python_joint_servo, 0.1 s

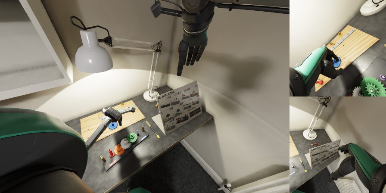R joints 119 9 -88 83 -100 89 -106, 489 86 524, 0 0 -100, 100 0 0, 96, tips 15 -12 123, 21 106 124, 4 106 125, -13 107 122, -28 104 102. L joints -15 22 9 120 -4 -81 52, 375 397 119, 0 -1 -100, -65 -76 1, 15, tips 15 -25 124, 15 -68 125, 7 -43 74, -10 -40 66, -22 -39 59. Torso joints 343. Base. Camera 94 41 672, 69 38 -62, 47 -88 -2
right.servo_j([2.070, 0.153, -1.536, 1.447, -1.753, 1.556, -1.850])
right.gripper.move(0.096)
right.move_thumb(0.015, -0.012, 0.123)
right.move_index(0.021, 0.106, 0.124)
right.move_middle(0.004, 0.106, 0.125)
right.move_ring(-0.013, 0.107, 0.122)
right.move_little(-0.028, 0.104, 0.102)
left.servo_j([-0.261, 0.391, 0.165, 2.098, -0.066, -1.414, 0.910])
left.gripper.move(0.015)
left.move_thumb(0.015, -0.025, 0.124)
left.move_index(0.015, -0.068, 0.125)
left.move_middle(0.007, -0.043, 0.074)
left.move_ring(-0.010, -0.040, 0.066)
left.move_little(-0.022, -0.039, 0.059)
torso.move(0.343)
base.move(0.000, 0.000, 0.000)

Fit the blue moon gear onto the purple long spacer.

left.servo_j([-0.262, 0.441, 0.277, 2.016, 0.044, -1.345, 0.834])
left.move_middle(0.006, -0.043, 0.074)
left.move_little(-0.021, -0.039, 0.059)
